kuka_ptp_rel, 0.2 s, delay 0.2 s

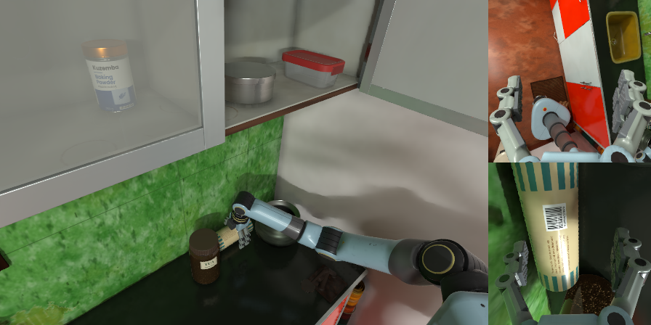R joints 35 39 66 23 -93 -61, 532 -604 72, 15 -22 -97, -68 68 -26, 96. L joints 40 128 97 128 -87 -138, 310 504 638, 59 -1 -80, 48 -80 36, 104. Torso joints 482. Camera 462 150 952, 5 -82 -57, -100 -8 3

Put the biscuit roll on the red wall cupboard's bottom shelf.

R: PTP_REL {A1 0.60, A2 -0.26, A3 -1.33, A4 -0.41, A5 0.72, A6 -0.46}
L: PTP_REL {A1 -0.08, A2 0.03, A3 -0.02, A4 0.02, A5 0.05, A6 -0.01}
